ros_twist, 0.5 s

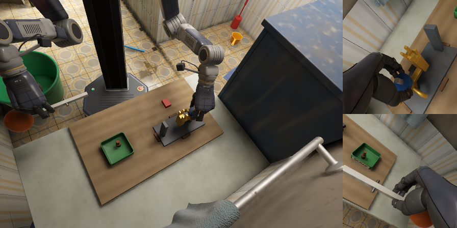R 484 -137 203, 0 0 -100, 91 42 0, 7, tips 16 33 125, 25 54 126, 6 55 125, -10 43 56, -22 42 51. L 470 376 119, 0 0 -100, -100 8 0, 35, tips 22 -20 125, 23 -71 125, 4 -69 125, -10 -42 57, -22 -41 52. Base. Camera 805 140 783, -44 18 -88, 12 98 15

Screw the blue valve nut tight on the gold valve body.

right_twist: {linear: {x: 0.000, y: -0.001, z: 0.000}, angular: {x: 0.00, y: 0.00, z: 0.00}}
right_gripper: {position: 0.000}
right_thumb: {thumb_x: 0.000, thumb_y: 0.000, thumb_z: 0.000}
right_index: {index_x: 0.000, index_y: 0.000, index_z: 0.000}
right_middle: {middle_x: 0.000, middle_y: 0.000, middle_z: 0.000}
right_ring: {ring_x: 0.000, ring_y: 0.000, ring_z: 0.000}
right_little: {little_x: 0.000, little_y: 0.000, little_z: 0.000}
left_twist: {linear: {x: -0.001, y: -0.001, z: 0.001}, angular: {x: 0.01, y: 0.00, z: 0.77}}
left_gripper: {position: 0.047}
left_thumb: {thumb_x: -0.009, thumb_y: 0.012, thumb_z: 0.001}
left_index: {index_x: 0.001, index_y: -0.010, index_z: 0.001}
left_middle: {middle_x: 0.002, middle_y: -0.018, middle_z: 0.001}
left_ring: {ring_x: 0.000, ring_y: 0.003, ring_z: 0.013}
left_little: {little_x: 0.001, little_y: 0.005, little_z: 0.005}
cmd_vel: {linear: {x: 0.000, y: 0.000}, angular: {z: 0.000}}
